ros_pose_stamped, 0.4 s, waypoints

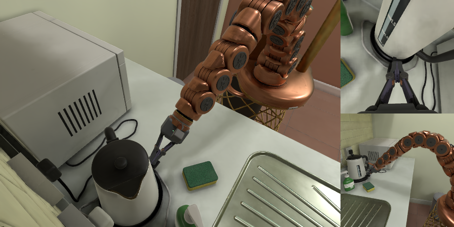R 640 -459 63, 59 -46 -67, -18 -88 44, 0. Camera 927 -382 600, -66 -8 -75, -16 99 4
pose: {position: {x: 0.6401, y: -0.4590, z: 0.0630}, orientation: {x: 0.914, y: -0.013, z: 0.324, w: 0.245}}
gripper: {position: 0.0000}

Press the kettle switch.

pose: {position: {x: 0.6404, y: -0.4585, z: 0.0493}, orientation: {x: 0.914, y: -0.012, z: 0.323, w: 0.245}}
